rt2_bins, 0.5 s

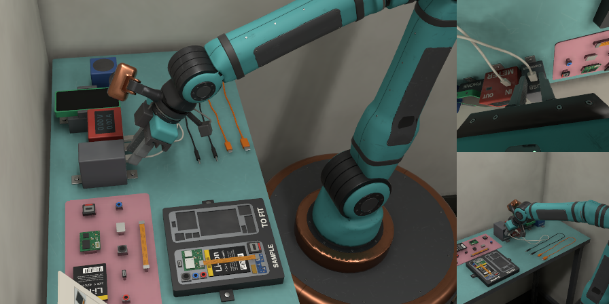R 585 -132 883, 50 -20 -84, 36 93 0, 25. Camera 940 726 1806, -40 -59 -70, -85 52 5

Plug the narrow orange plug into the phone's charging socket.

0 100 131 152 128 128 182 198
